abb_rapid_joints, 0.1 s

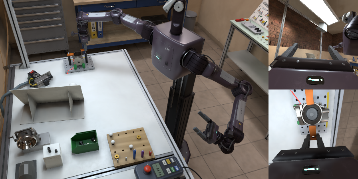R joints 105 80 -123 40 -80 15 -112, 324 -737 163, 0 0 -100, -30 -95 0, 21. L joints 121 140 -133 95 -40 101 -147, 250 443 319, 45 -69 57, -84 -55 0, 110. Torso joints 861. Base. Camera 1048 958 1282, -45 -61 -65, -82 57 3
T_ROB_R: MoveAbsJ [104.7,80.2,-122.8,40.4,-79.7,15.4,-111.6], vmax, fine, tool0;
T_ROB_R: g_MoveTo 21.5;
T_ROB_L: MoveAbsJ [120.7,139.7,-133.2,95.4,-40.3,101.4,-146.8], vmax, fine, tool0;
T_ROB_L: g_MoveTo 110.0;
Set_torso [860.9];
Set_base [0.0,0.0,0.0];

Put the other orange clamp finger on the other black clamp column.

T_ROB_R: MoveAbsJ [103.7,80.2,-122.9,40.4,-78.8,16.1,-111.3], vmax, fine, tool0;
T_ROB_R: g_MoveTo 12.5;
Set_base [0.1,0.1,0.0];
